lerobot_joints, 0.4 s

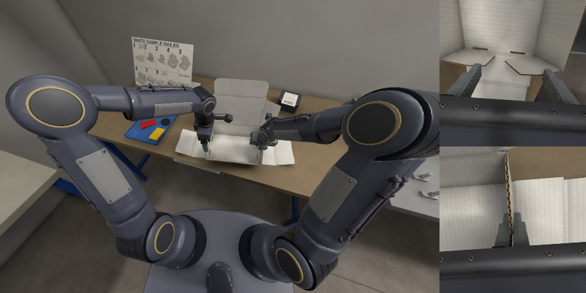R joints -28 31 -19 114 -40 23 45, 492 -141 26, 39 0 -92, -1 -100 0, 3. L joints -3 26 26 103 -36 63 -46, 439 99 101, 10 0 -100, -100 3 -10, 92. Torso joints 390. Base. Head 6 54. Camera 43 7 614, 58 6 -81, 10 -99 0
{"right_j1.pos": -28.3, "right_j2.pos": 30.6, "right_j3.pos": -18.6, "right_j4.pos": 113.6, "right_j5.pos": -39.7, "right_j6.pos": 22.9, "right_j7.pos": 44.9, "right_grip.pos": 2, "left_j1.pos": -3.1, "left_j2.pos": 26.4, "left_j3.pos": 25.7, "left_j4.pos": 102.9, "left_j5.pos": -35.9, "left_j6.pos": 62.5, "left_j7.pos": -46.0, "left_grip.pos": 84, "t1.pos": 389.9, "forward.pos": 0.0, "left.pos": 0.0, "turn_left.pos": 0.0, "pan.pos": 5.7, "tilt.pos": 54.5}

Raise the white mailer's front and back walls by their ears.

{"right_j1.pos": -26.8, "right_j2.pos": 31.2, "right_j3.pos": -17.2, "right_j4.pos": 112.8, "right_j5.pos": -38.4, "right_j6.pos": 23.8, "right_j7.pos": 43.3, "right_grip.pos": 0, "left_j1.pos": -2.2, "left_j2.pos": 34.6, "left_j3.pos": 25.4, "left_j4.pos": 92.0, "left_j5.pos": -33.8, "left_j6.pos": 70.4, "left_j7.pos": -50.9, "left_grip.pos": 84, "t1.pos": 388.8, "forward.pos": 0.1, "left.pos": 0.0, "turn_left.pos": 0.0, "pan.pos": 5.7, "tilt.pos": 54.5}
